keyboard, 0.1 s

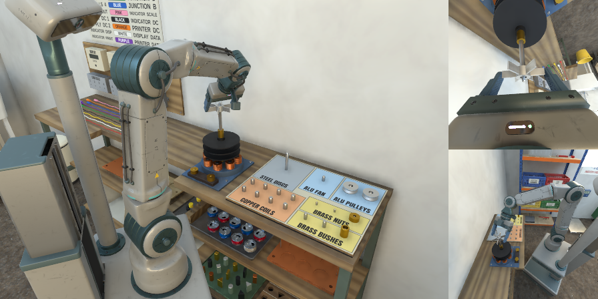R -31 413 1045, -24 77 59, -93 0 -38, 89. Base. Camera 668, -2 49 87, 100 4 0

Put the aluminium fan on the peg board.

> d3 r17 s1 x13
